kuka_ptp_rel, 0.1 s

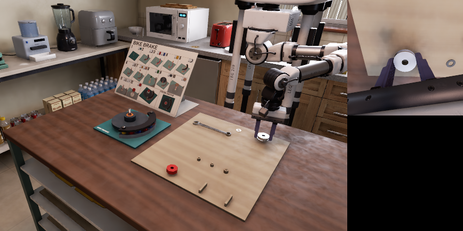R joints -92 98 95 129 87 81 129, 572 174 30, 1 0 -100, 24 -97 0, 42. Torso joints 660. Base. Camera 1441 361 536, -73 -51 -46, -58 81 2

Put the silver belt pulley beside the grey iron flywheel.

PTP_REL {A1 2.21, A2 0.67, A3 -1.30, A4 -0.11, A5 -1.35, A6 0.61, A7 -2.11}
GRIP(31.8)
